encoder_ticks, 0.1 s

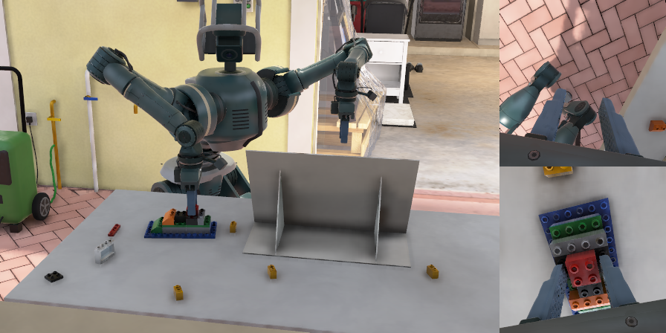R joints 16 128 -35 133 -69 57 -21, 263 -413 71, 1 0 -100, 65 -76 0, 40. L joints 125 39 -108 113 -63 85 -75, 389 139 173, 0 0 -100, 61 -80 0, 40. Torso joints 223. Base. Camera 1402 -1509 737, -61 72 -33, 76 65 1
2233,3504,1655,3559,1261,2692,1811,40,3470,2495,820,3329,1330,3016,1197,40,223,0,0,2048

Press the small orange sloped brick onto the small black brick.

2327,3548,1627,3570,1333,2726,1748,40,3470,2495,820,3330,1330,3016,1197,40,223,0,0,2048
